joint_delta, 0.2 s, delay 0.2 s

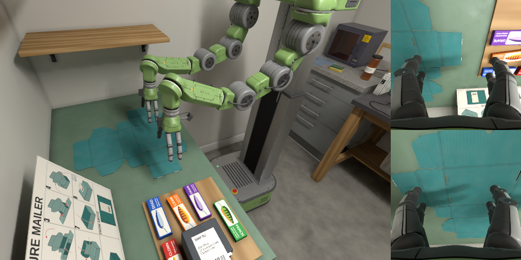R joints -9 23 42 37 139 118 59, 642 -115 914, 10 0 -99, 0 100 0, 126, tips 18 -74 147, 18 74 147, -18 74 147, -18 -74 147. L joints 0 28 27 59 50 -138 -38, 643 209 961, 10 6 -99, 0 100 6, 126, tips 18 74 147, 18 -74 147, -18 -74 147, -18 74 147. Torso joints 747. Base. Camera 819 801 1550, -34 -69 -64, -91 41 4

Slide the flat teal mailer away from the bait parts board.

R498495505503497503500500 L502495504504504496501500 B520465522
